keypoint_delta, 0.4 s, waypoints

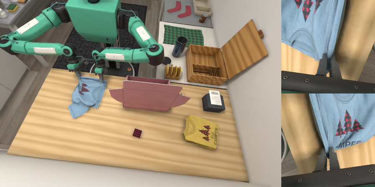R -396 851 558, 12 89 -44, -17 -41 -89, 7. L -233 853 538, -5 91 -41, 10 41 90, 7. Base. Camera 888, 6 89 46, 100 -7 0

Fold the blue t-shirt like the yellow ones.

R526500497500501504499497496 L526499497501502503500499495 B499475501
